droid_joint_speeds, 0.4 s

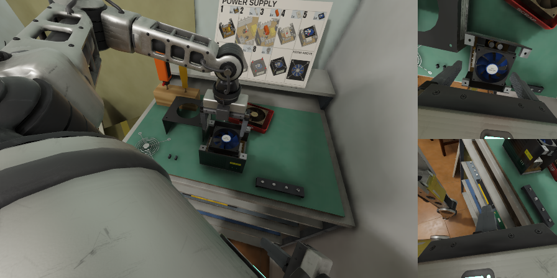R joints -28 9 -17 131 -136 74 -97, 232 -13 29, 17 76 -63, 86 20 47, 0. L joints 97 64 -109 118 -94 76 -96, 377 262 127, 0 -1 -100, 49 -87 1, 108. Torso joints 479. Base. Head 44 51. Camera 95 52 506, 45 44 -78, 69 -72 0

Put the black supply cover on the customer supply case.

[0.00, 0.00, 0.00, 0.00, 0.00, 0.00, 0.00, 1.00, 0.04, 0.56, 0.05, -0.11, 0.03, 0.12, -0.66, 0.02, 0.000, 0.000, 0.000, 0.000, 0.00, 0.00]
